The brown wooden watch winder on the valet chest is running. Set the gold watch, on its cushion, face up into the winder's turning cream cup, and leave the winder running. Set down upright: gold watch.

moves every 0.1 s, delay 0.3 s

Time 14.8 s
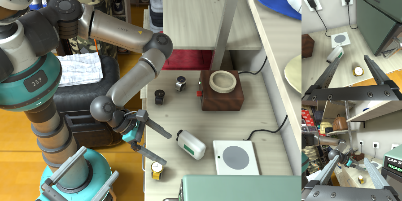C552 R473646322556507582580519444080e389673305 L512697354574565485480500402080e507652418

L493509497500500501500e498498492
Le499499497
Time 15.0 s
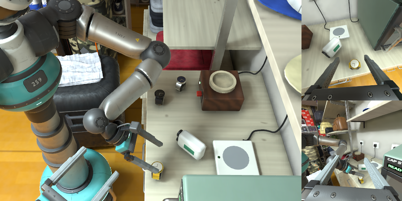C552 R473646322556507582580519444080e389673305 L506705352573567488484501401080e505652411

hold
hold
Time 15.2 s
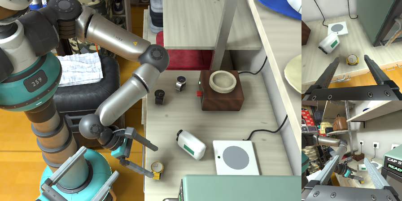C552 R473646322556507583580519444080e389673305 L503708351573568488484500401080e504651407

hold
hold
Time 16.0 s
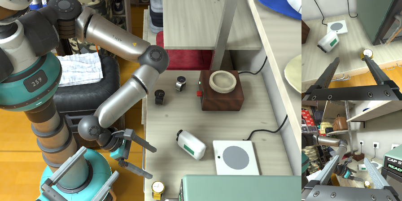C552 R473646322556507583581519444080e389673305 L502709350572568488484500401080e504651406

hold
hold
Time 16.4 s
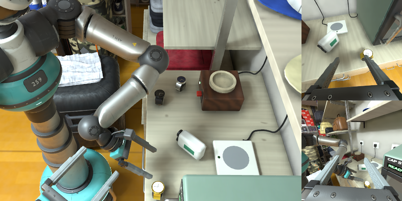C552 R473646322556507583581519444080e389673305 L502709350572568488484500401080e504651406

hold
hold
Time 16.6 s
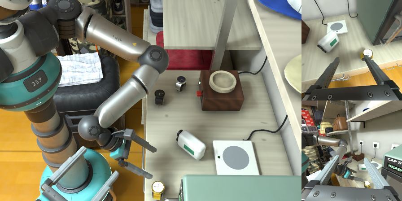C552 R473646322556507583581519444080e389673305 L502709351572568488484500401080e504651406

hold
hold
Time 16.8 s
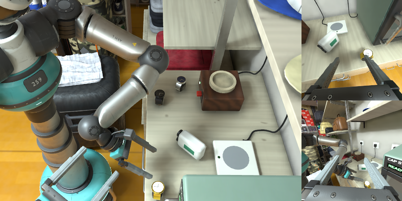C552 R473646322556507583581519444080e389673305 L502709351572568488484500401080e504651406

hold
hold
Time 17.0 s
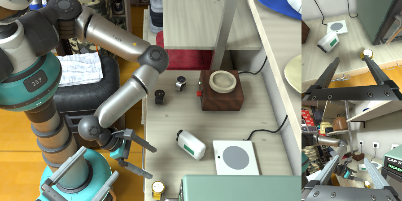C552 R473646322556507583581519444080e389673305 L502709351572568488484500401080e504651406

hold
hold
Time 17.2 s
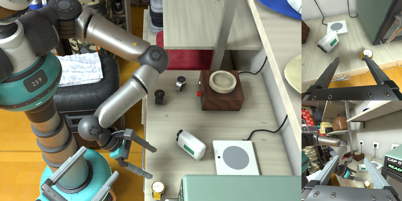C552 R473646322556507583581519444080e389673305 L502709351572568488484500401080e504651406

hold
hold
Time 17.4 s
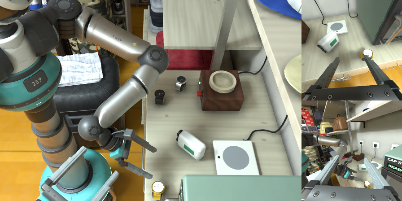C552 R473646322556507583581519444080e389673305 L502709351572568488484500401080e504651406

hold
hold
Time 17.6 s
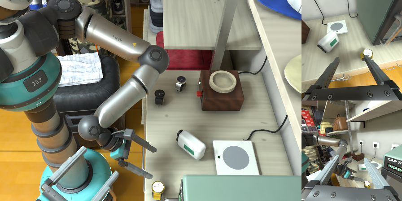C552 R473646322556507583581519444080e389673305 L502709351572568488484500401080e504651406

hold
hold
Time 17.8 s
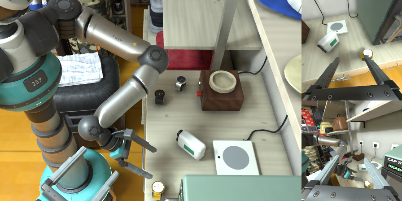C552 R473646322556507583581519444080e389673305 L502709351572568488484500401080e504651406

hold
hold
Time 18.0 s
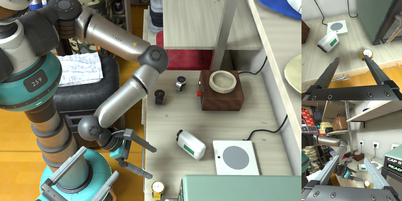C552 R473646322556507583581519444080e389673305 L502709350572568488484500401080e504651406

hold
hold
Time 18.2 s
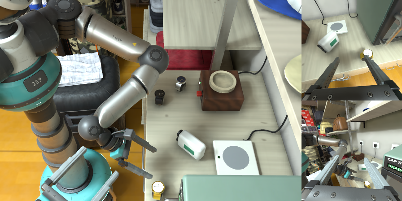C552 R473646322556507583581519444080e389673305 L502709350572568488484500401080e504651406

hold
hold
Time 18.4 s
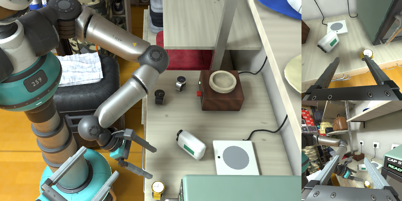C552 R473646322556507583581519444080e389673305 L502709350572568488484500401080e504651406

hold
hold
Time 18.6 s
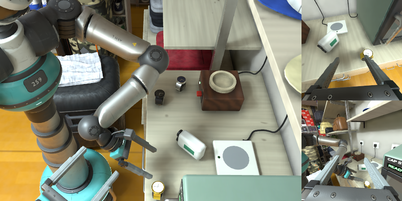C552 R473646322556507583581519444080e389673305 L502709350572568488484500401080e504651406

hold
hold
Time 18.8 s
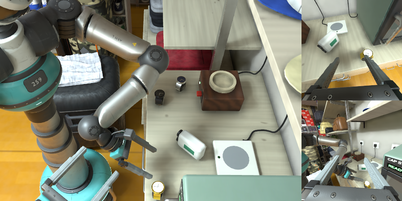C552 R473646322556507583581519444080e389673305 L502709350572568488484500401080e504651406

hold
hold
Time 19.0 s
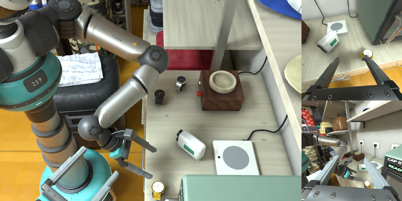C552 R473646322556507583581519444080e389673305 L502709350572568488484500401080e504651406

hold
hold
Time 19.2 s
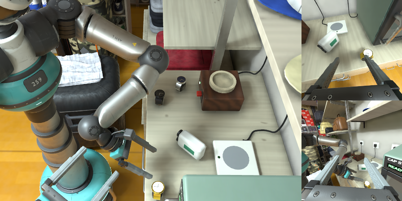C552 R473646322556507583581519444080e389673305 L502709350572568488484500401080e504651406

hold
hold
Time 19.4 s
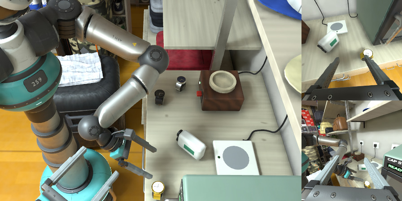C552 R473646322556507583581519444080e389673305 L502709350572568488484500401080e504651406

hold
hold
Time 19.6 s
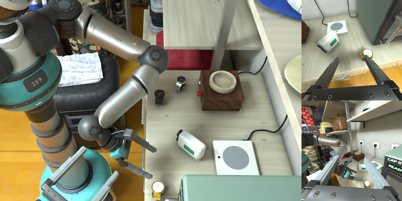C552 R473646322556507583581519444080e389673305 L502709351572568488484500401080e504651406

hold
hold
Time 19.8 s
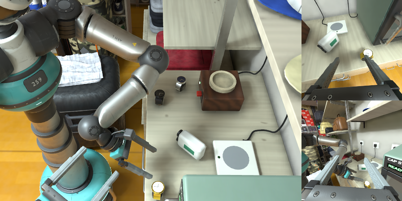C552 R473646322556507583581519444080e389673305 L502709351572568488484500401080e504651406

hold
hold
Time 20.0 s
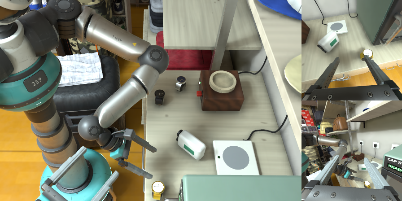C552 R473646322556507583581519444080e389673305 L502709351572568488484500401080e504651406

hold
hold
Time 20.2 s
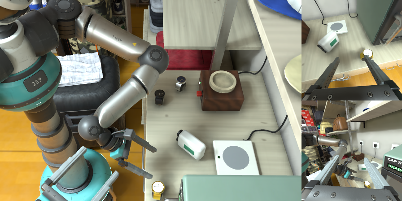C552 R473646322556507583581519444080e389673305 L502709351572568488484500401080e504651406

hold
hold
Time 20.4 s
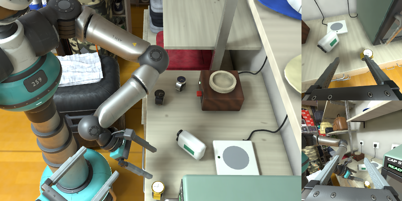C552 R473646322556507583581519444080e389673305 L502709351572568488484500401080e504651406

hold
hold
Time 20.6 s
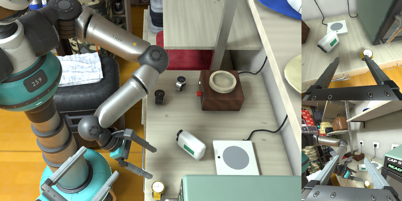C552 R473646322556507583581519444080e389673305 L502709350572568488484500401080e504651406

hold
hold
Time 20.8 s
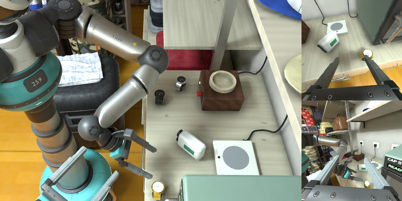C552 R473646322556507583581519444080e389673305 L502709350572568488484500401080e504651406

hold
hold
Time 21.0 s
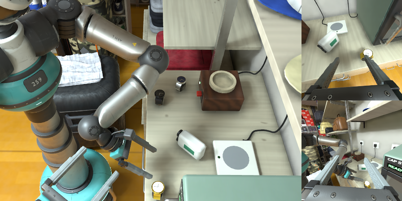C552 R473646322556507583581519444080e389673305 L502709351572568488484500401080e504651406

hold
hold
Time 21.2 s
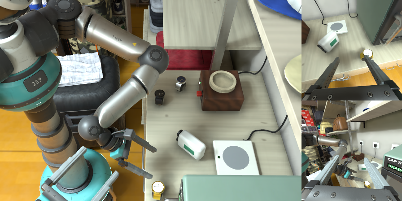C552 R473646322556507583581519444080e389673305 L502709350572568488484500401080e504651406

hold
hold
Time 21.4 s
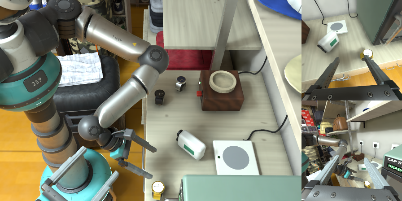C552 R473646322556507583581519444080e389673305 L502709350572568488484500401080e504651406

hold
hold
